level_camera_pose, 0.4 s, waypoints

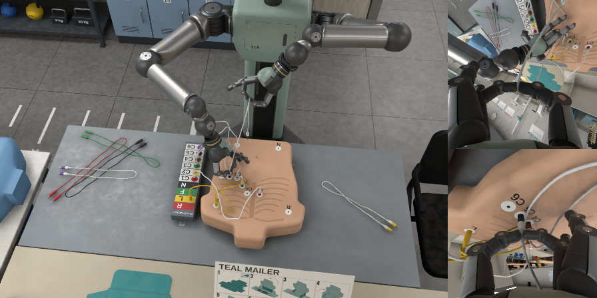R -3 1447 952, 38 87 -32, 65 -1 76, 1, tips 0 -11 129, 23 77 145, 0 8 131, -23 78 145. L 61 1161 1057, -68 68 -27, 69 46 -55, 0, tips 0 2 126, 23 -78 145, 0 -13 127, -23 -77 145. Base. Camera 1571, -2 81 59, 100 2 0
R499862488538587468565499576001t500500500i500500500m500500500r500500500 L515790514432568473569546445000t500500500i500500500m500500500r500500500 B500500500

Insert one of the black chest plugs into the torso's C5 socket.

R499865488538587469565499576000t500523480m500464465 L515790514432569473569546445000t500492495i500499500m500514493
